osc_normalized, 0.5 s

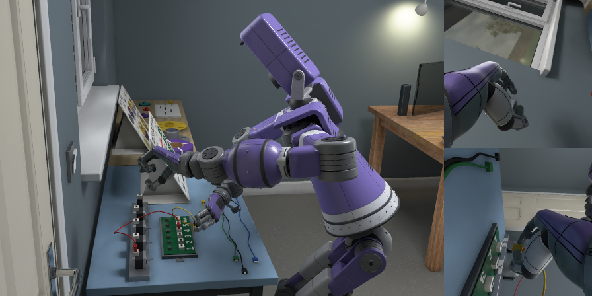R 399 170 67, 72 47 -51, -42 88 22, 5, tips 18 33 107, 18 59 108, 6 45 63, -10 43 55. L 468 425 335, 76 20 -62, -59 62 -52, 14, tips 17 -27 106, 17 -67 108, 6 -44 74, -10 -40 66. Base. Camera 0 1576 843, 20 -92 -32, -97 -22 3

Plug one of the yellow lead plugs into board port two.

[0.249, 0.064, -0.096, -0.025, -0.030, 0.019, 1.00, -0.004, -0.007, 0.001, -0.004, 0.005, 0.006, 0.000, 0.000, 0.000, 0.000, 0.000, 0.000, 0.000, 0.000, 0.000, 0.000, 0.000, 0.000, 0.70, 0.000, 0.000, 0.000, 0.000, 0.000, 0.000, 0.000, 0.000, 0.000, 0.000, 0.000, 0.000, 0.000, 0.000, 0.000]
